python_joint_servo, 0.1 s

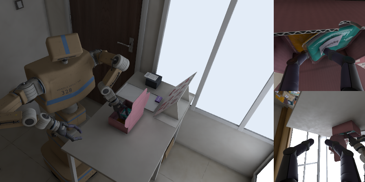R joints 112 74 -103 138 -39 -6 15, 399 -201 195, 51 60 -62, -76 65 1, 26, tips 0 -21 146, 0 21 146. L joints 118 -5 -134 119 -68 -16 132, 416 201 52, 49 29 -82, -27 95 17, 17, tips 0 18 144, 0 -16 145. Torso joints 421. Base. Camera 1095 -668 1297, -43 61 -66, 76 64 10
right.servo_j([1.954, 1.288, -1.799, 2.409, -0.688, -0.107, 0.262])
right.gripper.move(0.026)
right.move_thumb(0.000, -0.021, 0.146)
right.move_index(0.000, 0.021, 0.146)
left.servo_j([2.065, -0.089, -2.337, 2.080, -1.183, -0.281, 2.301])
left.gripper.move(0.017)
left.move_thumb(0.000, 0.018, 0.144)
left.move_index(0.000, -0.016, 0.145)
torso.move(0.421)
base.move(0.000, 0.000, 0.000)

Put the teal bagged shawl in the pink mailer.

right.move_index(0.000, 0.022, 0.146)
left.servo_j([2.074, -0.069, -2.317, 2.097, -1.161, -0.314, 2.291])
left.move_thumb(0.000, 0.018, 0.145)
